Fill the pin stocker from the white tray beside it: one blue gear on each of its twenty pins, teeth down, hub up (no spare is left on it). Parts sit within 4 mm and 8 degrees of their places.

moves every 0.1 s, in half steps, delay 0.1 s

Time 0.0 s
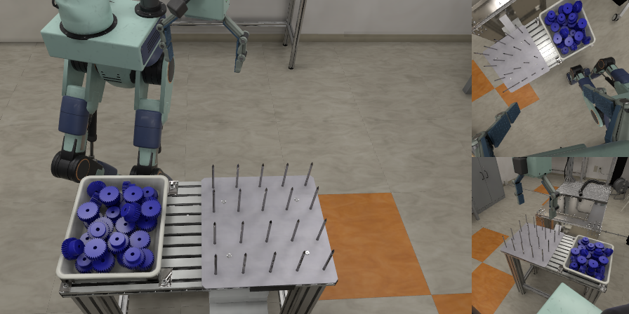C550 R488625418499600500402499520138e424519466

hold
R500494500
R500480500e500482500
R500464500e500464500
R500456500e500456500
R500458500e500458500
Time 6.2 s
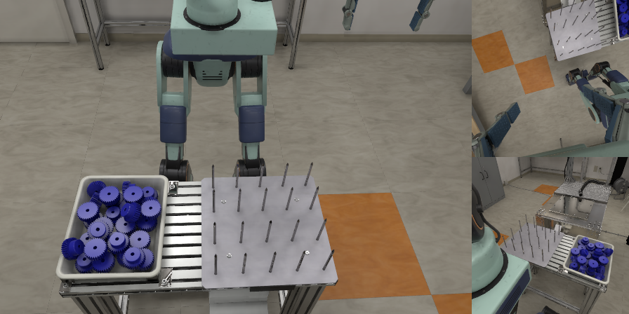C550 R580610435500600498400500495135e505506471

R403544446494502501460
R401544446494502501460
R401546444492500501460
R401546444494500501460
R401546444494502501469
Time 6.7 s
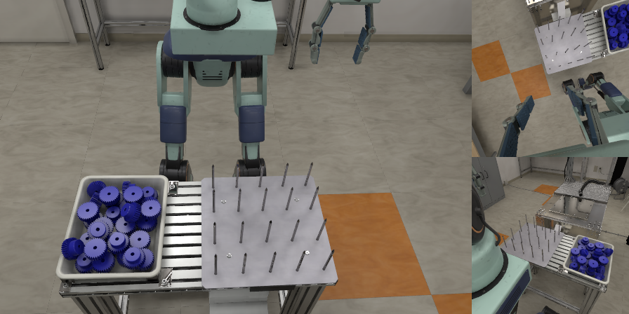C550 R556620422500600493400500495074e498505475

R399546444
R401544444494500501500
R403544444494500501500
R401546444494502503500
R401546444492502503500
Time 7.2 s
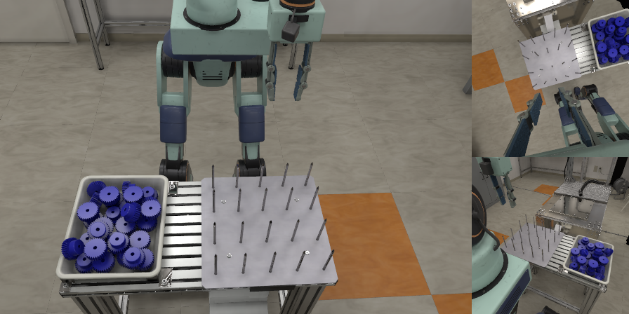C550 R526634405501599489400500496043e496505469

R401544446490500501500
R401544446488500502500
R399546444486500502500
R399546444486500500500
R399546444484502500500
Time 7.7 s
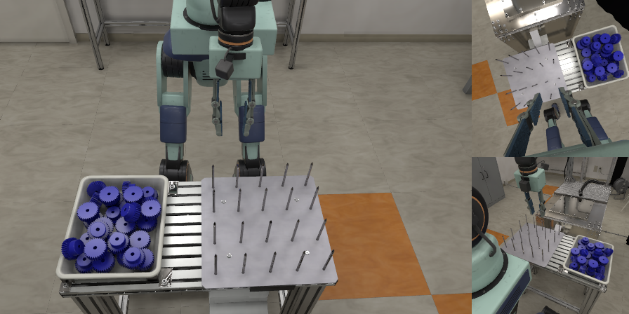C550 R499647390501598480400500496043e493508455

R401544444482502503500
R403544446482500503500
R406544449482500501500
R405546447482502501500
R405550443482502501500
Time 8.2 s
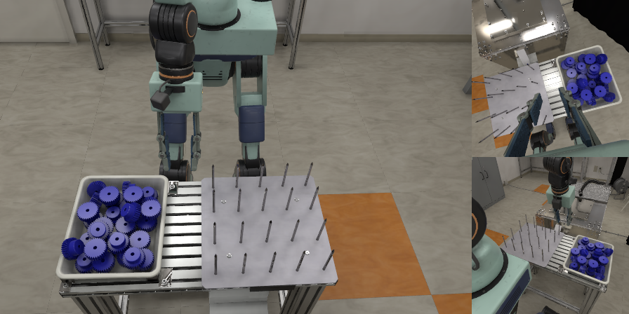C550 R472660376501594466400500497043e472517439

R414562440482500499500
R426572436484500498500
R441584432486500500500
R460590433490500499500
R475586443494502499500
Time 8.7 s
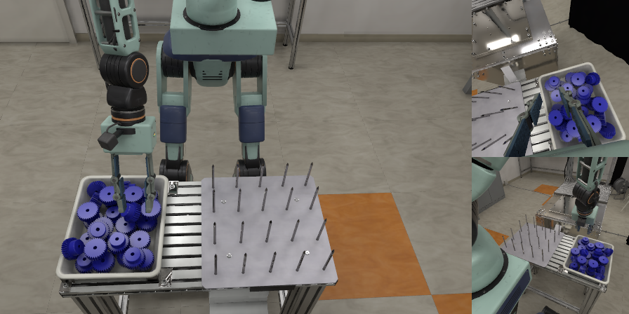C550 R452679359501589453400500497043e446539425

R489576453496502501500
R499550468
R503522481
hold
R502502498
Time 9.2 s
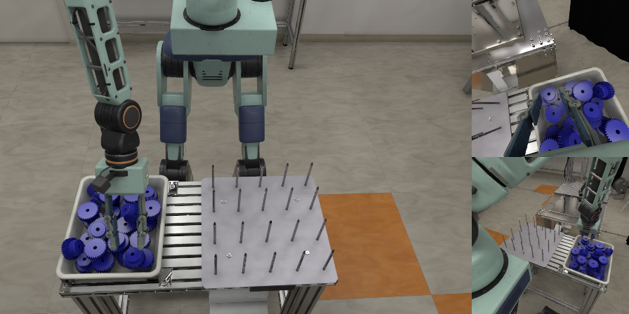C550 R450693351501587451400500498043e444550418

hold
hold
R506516497
R509532493500498500500
R506536489
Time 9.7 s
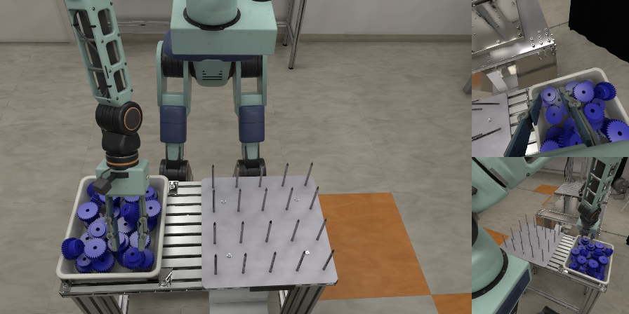C550 R450695350501587451400500498043e444552417

R502528488
R503516492
hold
hold
R500500500500500500481
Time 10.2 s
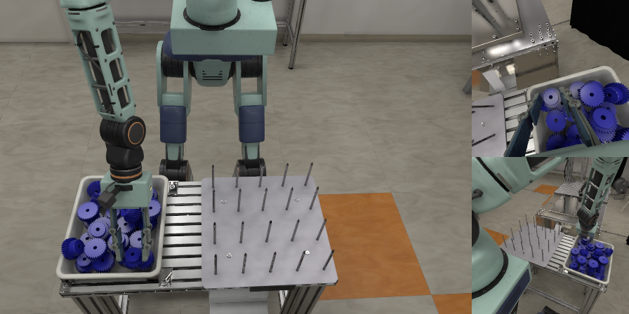C550 R451701348501587451400500497043e444557413

R500500500
hold
hold
hold
hold
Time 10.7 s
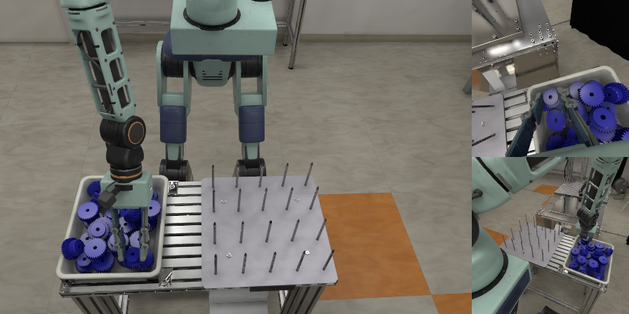C550 R451701348501587451400500497033e444557413

hold
hold
R502474502
R510448503
R538432511500494500500
R567434516500490498500
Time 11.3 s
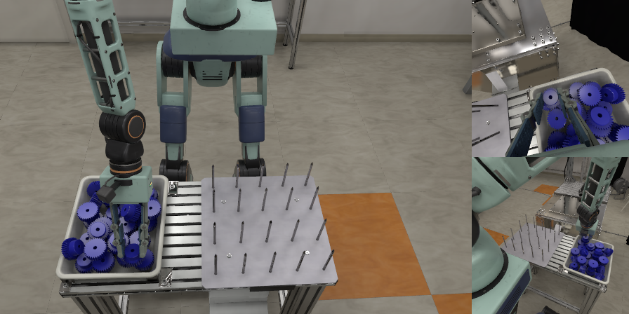C550 R453693349501587451400500497033e447549416

R588450523500488500500
R603468527500486500500e549462501
R607476527500484500500
R607476527500484498500
R609476528500484498500
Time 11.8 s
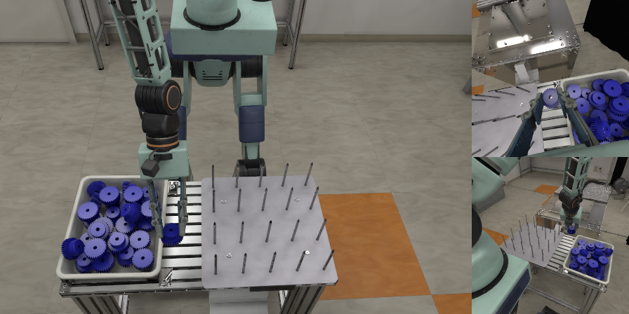C550 R479682355508587451401500484033e462538417

R607476529500484500500
R605476527500484500500
R601480526500486498500
R580498521500490498500
R552516513500492500500
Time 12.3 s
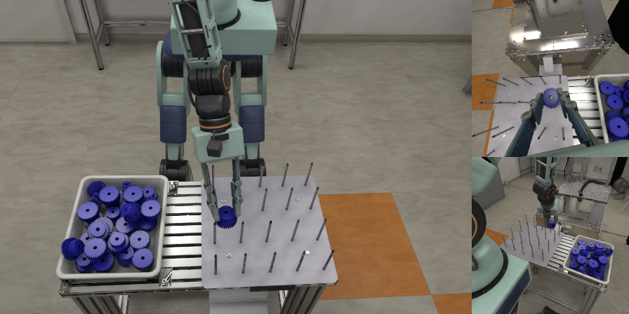C550 R507676363515587453404500470033e479532417

R523520507
R507512503
R500504500
hold
R500500500
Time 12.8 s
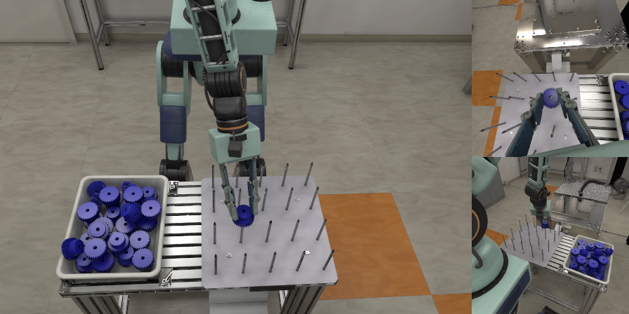C550 R512679364516587453405500468033e480535414

hold
R500504500
R502518498
R502536498
R502556498
R500572498
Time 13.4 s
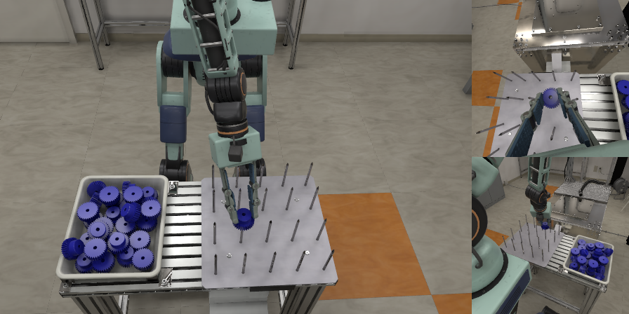C550 R512685364516587453405500468033e480542409

R500586500e486582449
R500590500e489590453
R500572500e493570467
R500546500502500500510e497544480
R500520500e499518492
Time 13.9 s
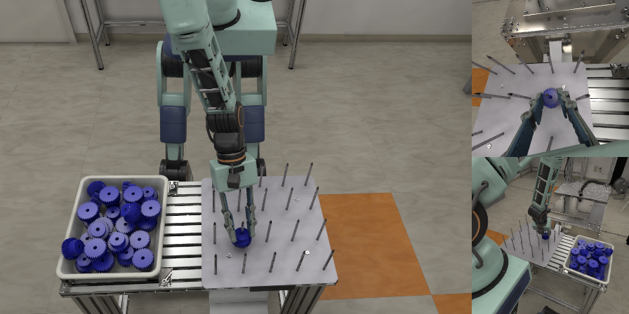C550 R513706364516587453405500468033e477561398

Re502504498
hold
hold
hold
R500470500
